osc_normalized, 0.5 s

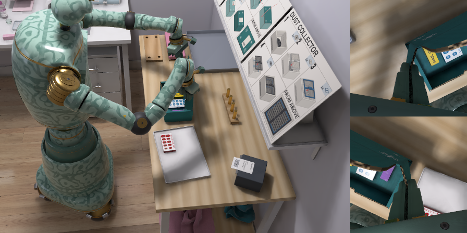R 590 -114 176, 18 13 -97, 63 -78 1, 2. L 591 128 175, 18 -14 -97, -65 -76 -2, 2. Base. Camera 323 -1259 1348, 12 66 -74, 99 -13 4

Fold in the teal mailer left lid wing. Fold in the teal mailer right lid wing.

[-0.059, 0.072, -0.011, 0.016, -0.036, -0.551, 1.00, -0.059, -0.068, -0.011, -0.023, -0.034, 0.557, 1.00, 0.000, 0.000, 0.000]
